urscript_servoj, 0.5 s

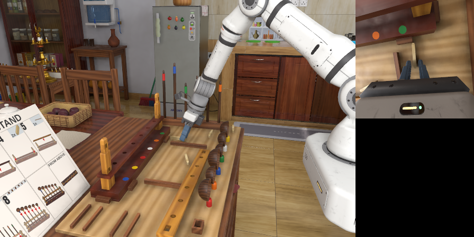R joints 36 51 101 49 19 -72, 576 -313 29, 35 5 -93, -15 -98 -11, 20. Torso joints 553. Base. Camera 393 785 542, 17 -92 -36, -98 -18 -1
servoj([0.6363, 0.8926, 1.7546, 0.8509, 0.3369, -1.2550])
rq_move(210)
set_torso([0.553])
set_base([0.000, 0.000, 0.0000])

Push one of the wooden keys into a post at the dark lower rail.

rq_move(255)
